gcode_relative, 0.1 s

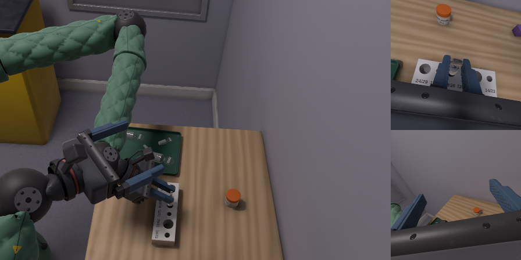R 659 -158 408, 79 60 -12, 60 -80 -4, 110. L 729 -56 86, 81 -6 -59, -8 -100 -1, 21. Camera 698 -588 955, 9 66 -75, 99 -1 11

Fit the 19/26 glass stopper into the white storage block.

T2 G91 G1 X-0.3 Y0.5 Z-2.4 A0.0 B0.0 C0.0 S0.0
